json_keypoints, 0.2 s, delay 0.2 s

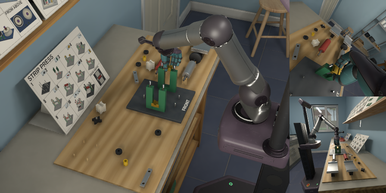R 462 -165 159, -1 0 -100, -2 -100 0, 23, tips 15 28 124, 22 66 126, 4 67 126, -13 60 122, -28 62 109. Base. Camera 15 1202 1237, 28 -70 -66, -93 -38 0
{"arm": {"points": [463.0, -165.9, 278.9, 462.1, -143.9, 159.0, 461.2, -186.8, 158.9], "thumb": [14.9, 28.3, 124.3], "index": [21.6, 65.7, 125.9], "middle": [3.6, 66.6, 125.8], "ring": [-12.8, 60.2, 121.9], "little": [-27.7, 61.6, 108.8]}, "base": [0.0, 0.0, 0.000]}

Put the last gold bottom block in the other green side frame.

{"arm": {"points": [463.2, -165.6, 273.4, 462.1, -150.9, 153.5, 461.4, -179.2, 153.4], "thumb": [15.5, 32.8, 123.2], "index": [20.6, 60.7, 123.9], "middle": [3.6, 64.5, 124.8], "little": [-27.7, 61.5, 108.9]}}
